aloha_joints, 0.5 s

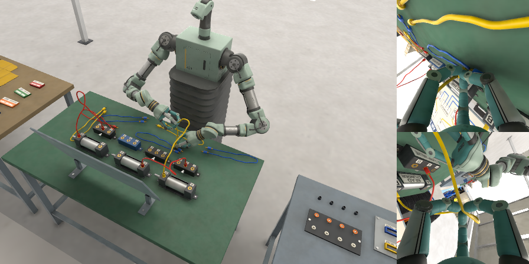R joints 35 27 -44 117 -118 64 104, 421 62 207, 8 94 -34, -47 34 81, 7, tips 0 -12 132, 10 4 132, -11 6 133. L joints 20 42 -50 118 70 -54 -7, 405 56 30, 29 -72 -63, -19 60 -78, 1, tips 0 0 143, 11 -3 145, -13 -6 144. Torso joints 436. Base. Camera 1334 586 1234, -64 -28 -71, -45 89 6
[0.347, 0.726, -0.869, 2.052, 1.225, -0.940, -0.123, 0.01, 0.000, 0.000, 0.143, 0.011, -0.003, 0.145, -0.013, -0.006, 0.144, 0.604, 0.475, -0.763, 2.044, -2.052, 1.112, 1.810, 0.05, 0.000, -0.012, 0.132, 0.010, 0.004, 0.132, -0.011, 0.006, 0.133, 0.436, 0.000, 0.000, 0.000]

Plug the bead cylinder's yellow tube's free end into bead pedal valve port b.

[0.346, 0.726, -0.870, 2.051, 1.225, -0.940, -0.123, 0.00, 0.000, 0.004, 0.147, 0.009, -0.005, 0.147, -0.011, -0.007, 0.147, 0.603, 0.475, -0.763, 2.044, -2.051, 1.111, 1.809, 0.00, 0.000, -0.009, 0.130, 0.005, 0.003, 0.129, -0.005, 0.003, 0.129, 0.436, 0.000, 0.000, 0.000]
